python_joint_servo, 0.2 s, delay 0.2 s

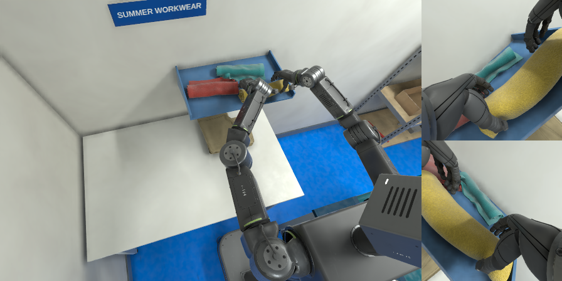R joints 70 26 -50 61 52 -61 15, 732 -184 418, 12 11 -99, 97 18 13, 62, tips 13 2 104, 18 76 105, 3 77 105, -10 77 102, -22 76 91. L joints 79 0 -68 47 39 -62 45, 726 -26 419, 12 -6 -99, -99 7 -13, 62, tips 13 -2 105, 18 -77 105, 3 -77 105, -11 -77 102, -23 -75 92. Torso joints 941. Base. Camera 141 382 1214, 43 -18 -88, -29 -95 6
right.servo_j([1.214, 0.454, -0.879, 1.064, 0.902, -1.060, 0.270])
right.gripper.move(0.062)
right.move_thumb(0.013, 0.002, 0.104)
right.move_index(0.018, 0.076, 0.105)
right.move_middle(0.003, 0.077, 0.105)
right.move_ring(-0.010, 0.077, 0.102)
right.move_little(-0.022, 0.076, 0.091)
left.servo_j([1.380, 0.000, -1.180, 0.815, 0.685, -1.083, 0.778])
left.gripper.move(0.062)
left.move_thumb(0.013, -0.002, 0.105)
left.move_index(0.018, -0.077, 0.105)
left.move_middle(0.003, -0.077, 0.105)
left.move_ring(-0.011, -0.077, 0.102)
left.move_little(-0.023, -0.075, 0.092)
torso.move(0.941)
base.move(0.000, 0.000, 0.000)

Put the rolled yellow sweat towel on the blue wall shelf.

right.servo_j([1.227, 0.427, -0.875, 1.001, 0.908, -1.031, 0.239])
right.move_index(0.018, 0.077, 0.105)
right.move_middle(0.004, 0.077, 0.105)
right.move_little(-0.023, 0.077, 0.091)
left.servo_j([1.388, -0.032, -1.170, 0.731, 0.704, -1.028, 0.717])
left.move_little(-0.024, -0.078, 0.091)
